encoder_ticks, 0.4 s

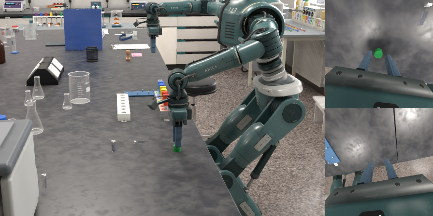R joints 101 83 -101 100 -89 90 -162, 400 -462 162, -1 0 -100, 0 -100 0, 33. L joints 89 80 -111 87 92 -68 7, 401 517 35, 0 -1 -100, 0 -100 1, 40. Torso joints 295. Base. Camera 601 2025 613, -10 -95 -29, -100 10 0
3198,2988,897,3190,1040,3072,202,33,3062,2956,781,3035,3090,1276,2124,40,295,0,0,2048

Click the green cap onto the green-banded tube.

3198,2987,897,3190,1040,3071,202,33,3032,2941,774,3017,3094,1314,2121,40,295,0,0,2048
